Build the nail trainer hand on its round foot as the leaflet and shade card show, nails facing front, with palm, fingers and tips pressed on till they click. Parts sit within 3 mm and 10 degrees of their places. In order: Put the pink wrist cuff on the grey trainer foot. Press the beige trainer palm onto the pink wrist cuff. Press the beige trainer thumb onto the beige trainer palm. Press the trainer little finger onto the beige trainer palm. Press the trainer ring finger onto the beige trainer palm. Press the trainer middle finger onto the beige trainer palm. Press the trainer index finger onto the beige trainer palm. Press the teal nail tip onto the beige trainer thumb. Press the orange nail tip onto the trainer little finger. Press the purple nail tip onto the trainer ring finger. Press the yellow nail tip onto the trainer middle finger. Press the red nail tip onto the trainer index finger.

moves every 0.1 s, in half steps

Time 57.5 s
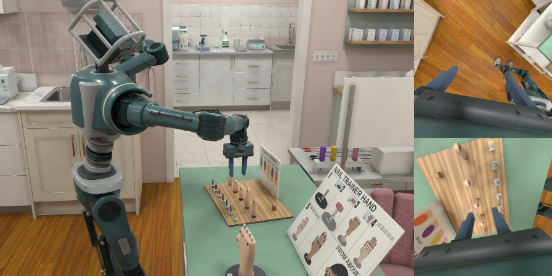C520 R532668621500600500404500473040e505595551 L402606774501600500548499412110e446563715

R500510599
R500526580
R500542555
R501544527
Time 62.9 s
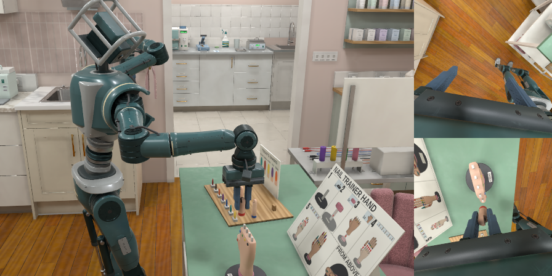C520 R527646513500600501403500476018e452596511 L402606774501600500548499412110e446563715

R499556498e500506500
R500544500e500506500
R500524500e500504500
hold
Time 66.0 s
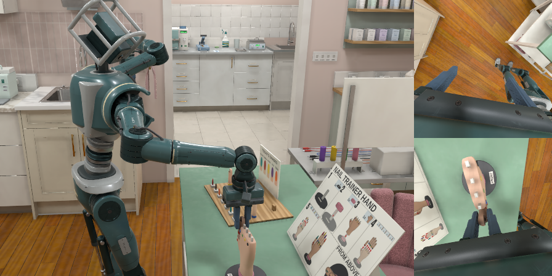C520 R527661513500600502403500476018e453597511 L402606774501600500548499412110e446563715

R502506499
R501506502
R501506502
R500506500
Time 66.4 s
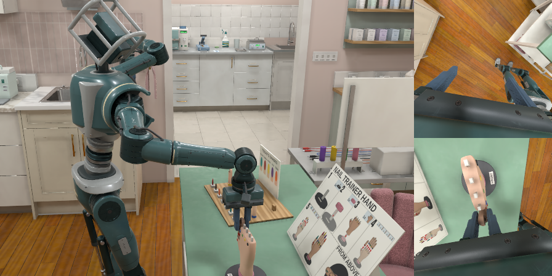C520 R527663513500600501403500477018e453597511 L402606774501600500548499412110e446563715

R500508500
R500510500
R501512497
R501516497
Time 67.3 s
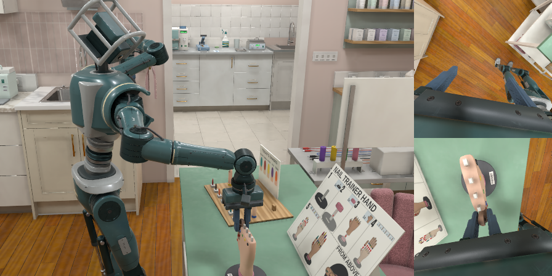C520 R527663513500600501403500477019e454597511 L402607774501600500548499412110e446563715

R501502497
hold
hold
hold
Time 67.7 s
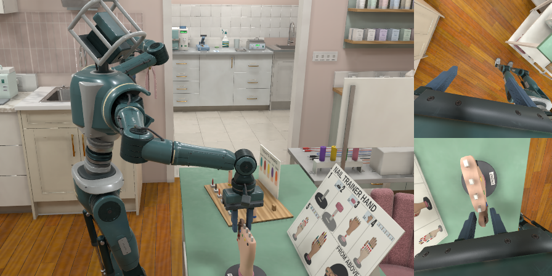C520 R528664512500600501403501477031e453597511 L402606774501600500548499412110e446563715

hold
R500482500
R500460500
R499438503
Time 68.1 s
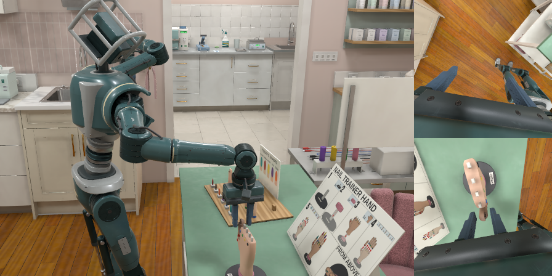C520 R528657512500600501403501477031e453596511 L402606774501600500548499412110e446563715

R500428506e500504500
R501444523
R505470545500498500509
R507502571
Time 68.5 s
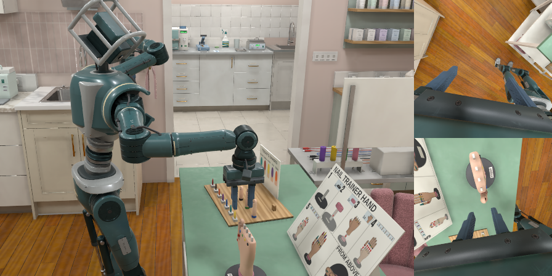C520 R528647518501600501403501476037e453596511 L402606774501600500548499412110e446563715

R509524590
R509534602
R510534604500498500500
R508532607
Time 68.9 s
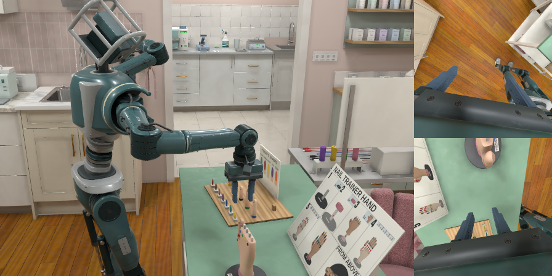C520 R530654539500600500403500475040e460595512 L402606774501600500548499412110e446563715

R509528609
R509524609
R511522608501498502500
R509520609
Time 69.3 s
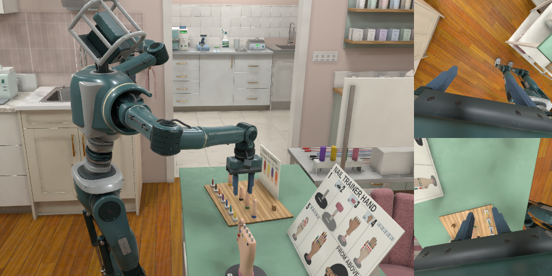C520 R532660563499600500403500474040e473594518 L402606774501600500548499412110e446563715

R509520609502498499500
R509520609
R508520607500498500500e570494559 Le500500500
R509520609
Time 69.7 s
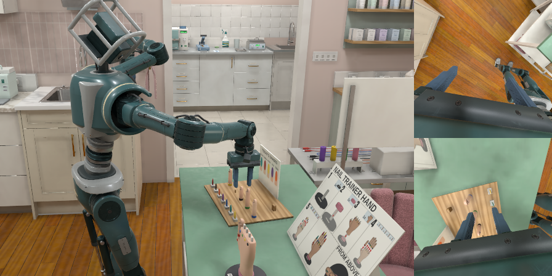C520 R534665590499600500404499473040e489594529 L402606774501600500548499412110e446563715

R512516610
R509514609502498499500
R508514607
R507526589500498500500
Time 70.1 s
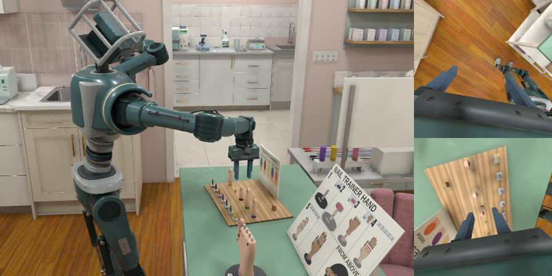C520 R536668611499600501404499472040e503594547 L402606774501600500548499412110e446563715

R505542564
R503546533
R501542510
R502524499
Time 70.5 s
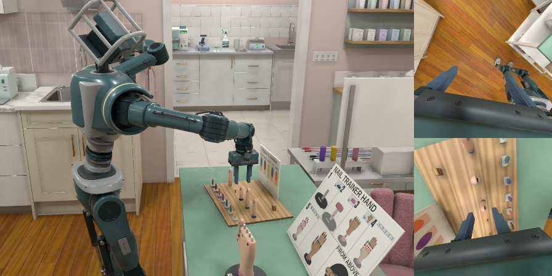C520 R537678620499600500404499472040e507598556 L402606774501600500548499412110e446563715

R500508500
hold
hold
R498512501
R498526501502500499500
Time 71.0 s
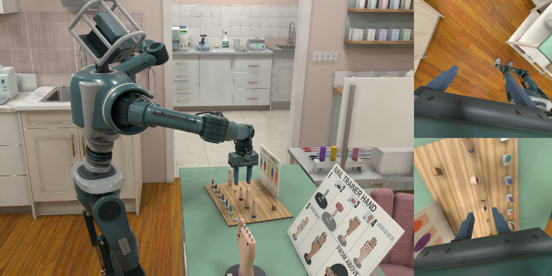C520 R537679620499600500404499472040e507599556 L402606774501600500548499412110e446563715

R498540501
R498546501e504510513
R500542500e505510515
R500530500
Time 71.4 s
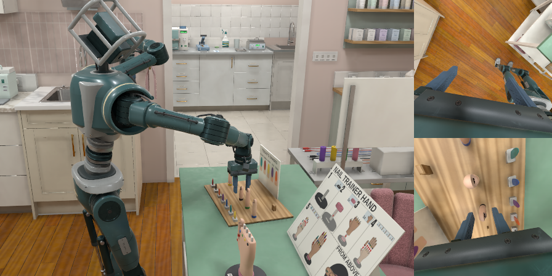C520 R537687620499600501404499472040e508601558 L402606774501600500548499412110e446563715

R500516500
hold
R500500500
R500500500500500500460
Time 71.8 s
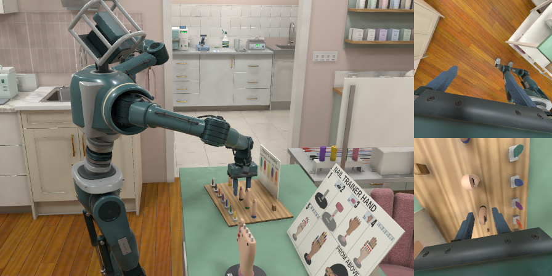C520 R537690620499600501404500472040e508602559 L402606774501600500548499412110e446563715

hold
hold
hold
hold
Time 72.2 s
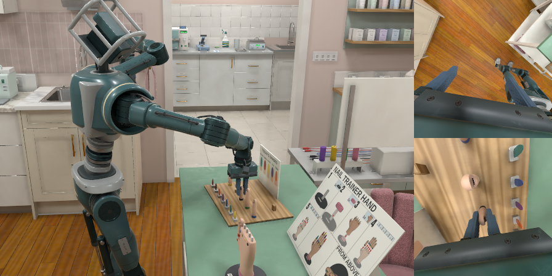C520 R537690620499600501404500472016e508602559 L402606774501600500548499412110e446563715

hold
hold
R500500500
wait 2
R500482500
R499462498
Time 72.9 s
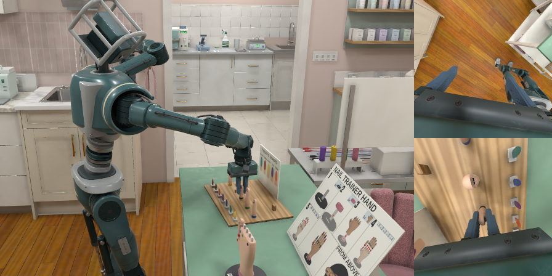C520 R537687620499600501404500472015e508602558 L402606774501600500548499412110e446563715

R494440487
R488426470
R479430444
R472444423498502501500
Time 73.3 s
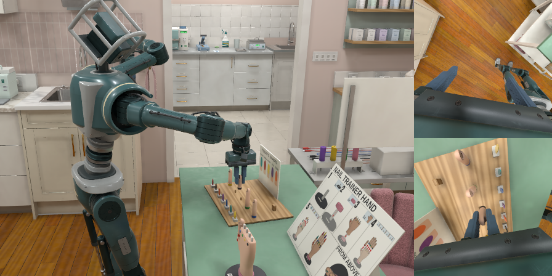C520 R533673611500600501404500472015e504596548 L402606774501600500548499412110e446563715

R470452411
R472458404
R478464402
R483466400
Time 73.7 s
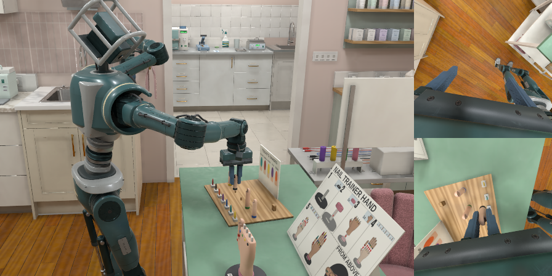C520 R527664590500600501404500472015e489594530 L402606774501600500548499412110e446563715

R489468398
R495470396501502502500
R499470397
R503472396
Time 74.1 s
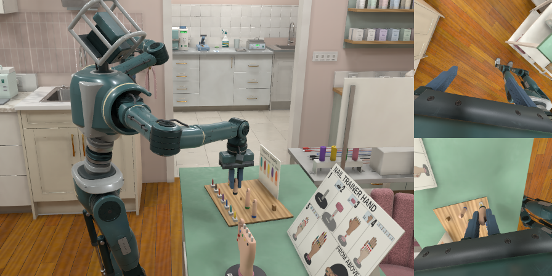C520 R526657567500600502404500473015e473594518 L402606774501600500548499412110e446563715

R507474394e441510475
R507476396498502501500e451510479
R510476398e459508484
R510476398e466504488
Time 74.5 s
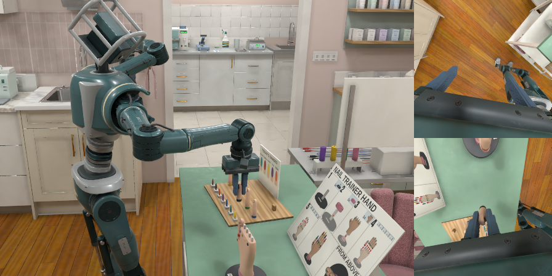C520 R528651545499600502403500474015e461596513 L402606774501600500548499412110e446563715

R512474397e474504492
R512474397e484502495
R512472399e491500497
R512470397500502500500e500502500
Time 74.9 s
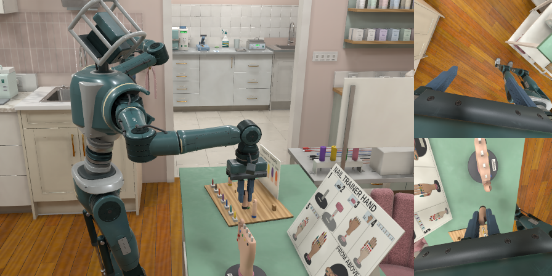C520 R530646524499600502403500474015e457596512 L402606774501600500548499412110e446563715

R511468399
R511468401
R509470402
R507474409
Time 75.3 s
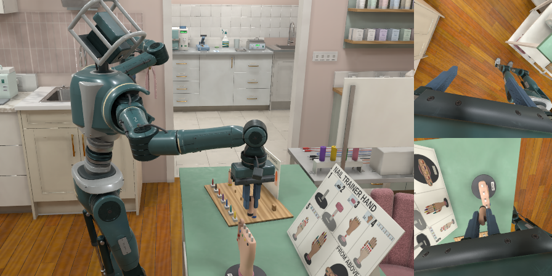C520 R532638500499600502403500475015e459595512 L402606774501600500548499412110e446563715

R505496427
R502520451
R502534474
R503536491
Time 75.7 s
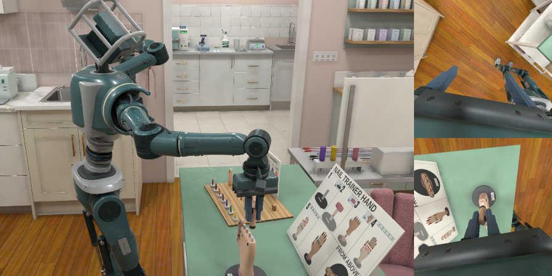C520 R533642490499600502403500475015e463594513 L402606774501600500548499412110e446563715

R502522499
R500508500500502500500
hold
hold
hold
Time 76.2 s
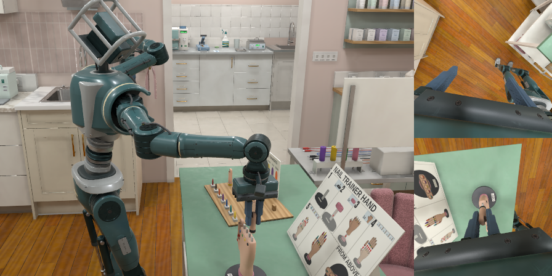C520 R533644490499600501403500476015e462594513 L402606774501600500548499412110e446563715

R500504500
R500508500
R499512498
R499512498497502499500
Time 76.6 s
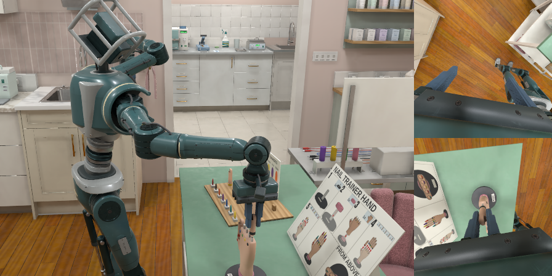C520 R533646490499600501403500475015e462594513 L402606774501600500548499412110e446563715

R499510498
R499510498500500500500
R502512499e503508503
R502512499
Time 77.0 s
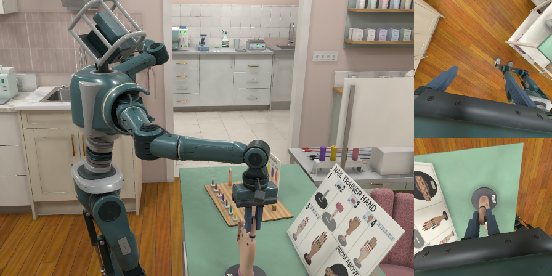C520 R533649490499600501403500476015e462595513 L402606774501600500548499412110e446563715

R502510499
R499512498
R499512498
R500512500
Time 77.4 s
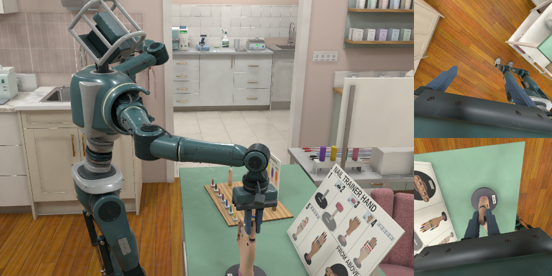C520 R533651490499600501403500476015e462595513 L402606774501600500548499412110e446563715

R500512500
R500514500
R500518500
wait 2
R500510500
